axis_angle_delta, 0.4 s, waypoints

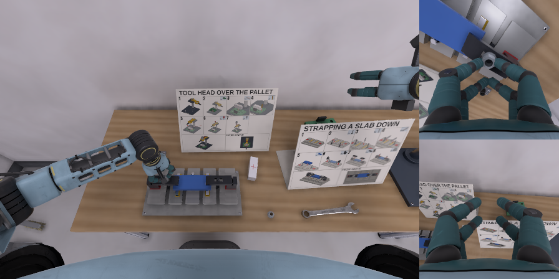R 498 -390 1269, 76 7 -64, 9 -100 0, 24, tips 19 -20 131, 19 20 131, -19 20 131, -19 -20 131. L 396 181 916, 1 -3 -100, -52 85 -3, 14, tips 19 14 130, 19 -15 130, -19 -7 128, -19 5 128. Base. Head 0 57. Camera 123 -1 1589, 54 0 -84, 0 -100 0

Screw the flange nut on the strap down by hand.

right position: 0.0 0.0 0.0; rotation: -0.47 -0.87 0.15 0.1; gripper: 2.4; index: 0.0 0.0 0.0; middle: 0.0 0.0 0.0; ring: 0.0 -0.1 0.0
left position: 0.2 -1.9 0.0; rotation: 0.00 0.00 -1.00 59.3; gripper: 0.0; thumb: 0.0 -0.8 -0.3; index: 0.0 1.4 -0.6; middle: 0.0 0.6 -0.3; ring: 0.0 -0.6 -0.3
base: 0.0 0.0 0.0
